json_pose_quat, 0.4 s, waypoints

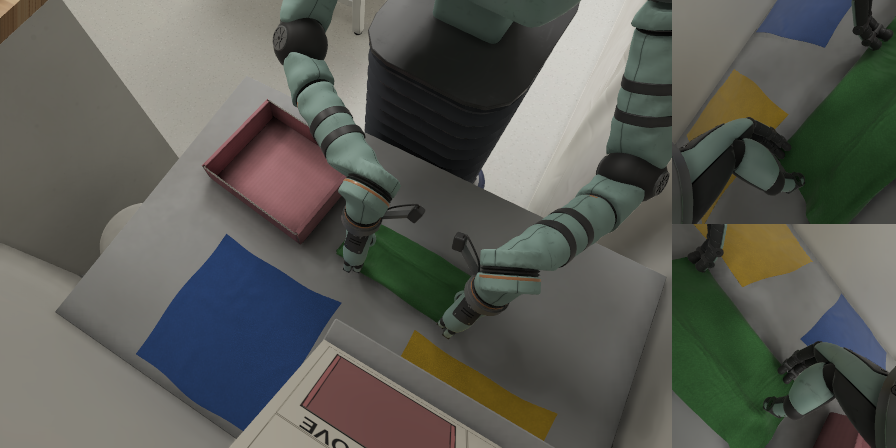R 455 66 831, -35 -4 -94, 93 10 -35, 33, tips 12 18 105, 18 66 106, 3 61 106. L 455 262 832, -35 2 -94, -94 4 35, 32, tips 13 -19 105, 18 -64 106, 3 -63 106. Base. Camera 674 181 1598, -28 -23 -93, -57 82 -3
{"right": {"position": [0.455, 0.066, 0.831], "rotation": [0.121, -0.656, -0.733, 0.133], "gripper": 0.033, "thumb": [0.012, 0.018, 0.105], "index": [0.018, 0.066, 0.106], "middle": [0.003, 0.061, 0.106]}, "left": {"position": [0.455, 0.262, 0.832], "rotation": [0.121, 0.680, -0.712, -0.129], "gripper": 0.032, "thumb": [0.013, -0.019, 0.105], "index": [0.018, -0.064, 0.106], "middle": [0.003, -0.063, 0.106]}, "base": [0.000, 0.000, 0.000]}

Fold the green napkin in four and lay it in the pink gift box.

{"right": {"position": [0.456, 0.068, 0.845], "rotation": [0.088, -0.568, -0.811, 0.110], "gripper": 0.035, "thumb": [0.012, 0.016, 0.105], "index": [0.018, 0.063, 0.106], "middle": [0.003, 0.062, 0.106]}, "left": {"position": [0.448, 0.257, 0.845], "rotation": [0.090, 0.584, -0.799, -0.107], "gripper": 0.034, "thumb": [0.013, -0.016, 0.105], "index": [0.018, -0.063, 0.105], "middle": [0.003, -0.062, 0.105]}}
